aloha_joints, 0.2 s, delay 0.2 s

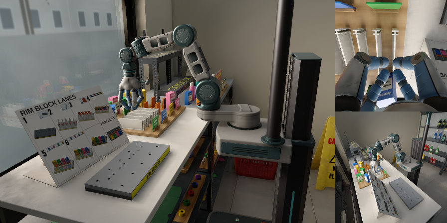R joints -11 7 16 98 0 65 -41, 612 60 1007, 2 0 -100, 71 71 2, 18, tips 0 -19 156, 18 0 155, 0 18 155, -18 0 155. Torso joints 595. Base. Camera 5 1202 1395, 32 -89 -31, -94 -33 -4
[-0.193, 0.120, 0.275, 1.704, 0.003, 1.139, -0.712, 0.11, 0.000, -0.019, 0.156, 0.018, 0.000, 0.155, 0.000, 0.018, 0.155, -0.018, 0.000, 0.155, 0.595, 0.000, 0.000, 0.000]

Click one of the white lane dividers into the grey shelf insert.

[-0.198, 0.113, 0.379, 1.679, -0.001, 1.086, -0.680, 0.16, 0.000, -0.023, 0.157, 0.022, 0.000, 0.157, 0.000, 0.022, 0.157, -0.022, 0.000, 0.157, 0.595, 0.000, 0.000, 0.000]
